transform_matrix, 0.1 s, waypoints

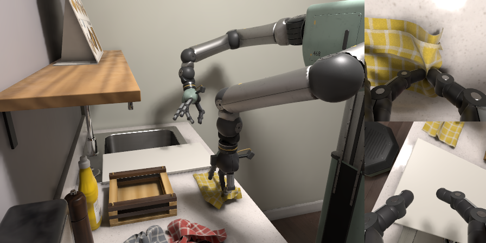R 504 -321 1073, -2 58 -82, 87 40 27, 29, tips 0 -24 145, 23 102 129, 0 22 147, -23 103 129. L 520 60 959, 0 -4 -100, 2 100 -4, 0, tips 0 11 144, 23 -84 143, 0 -6 144, -23 -82 144. Base. Camera 839 753 1465, -23 -91 -33, -97 25 -1
right matrix: -0.484 0.875 -0.018 0.504 0.709 0.404 0.578 -0.321 0.513 0.267 -0.816 1.073; gripper: 0.029; thumb: 0.000 -0.024 0.145; index: 0.023 0.102 0.129; middle: 0.000 0.022 0.147; ring: -0.023 0.103 0.129
left matrix: -1.000 0.020 0.000 0.520 0.020 0.999 -0.040 0.060 -0.001 -0.040 -0.999 0.959; gripper: 0.000; thumb: 0.000 0.011 0.144; index: 0.023 -0.084 0.143; middle: 0.000 -0.006 0.144; ring: -0.023 -0.082 0.144
base: 0.000 0.000 0.000

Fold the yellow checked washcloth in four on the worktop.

right middle: 0.000 0.023 0.147; ring: -0.023 0.102 0.129
left matrix: -1.000 0.021 -0.001 0.519 0.021 0.993 -0.113 0.044 -0.001 -0.113 -0.994 0.977; thumb: 0.000 -0.014 0.129; index: 0.023 -0.089 0.140; middle: 0.000 0.027 0.121; ring: -0.023 -0.078 0.145
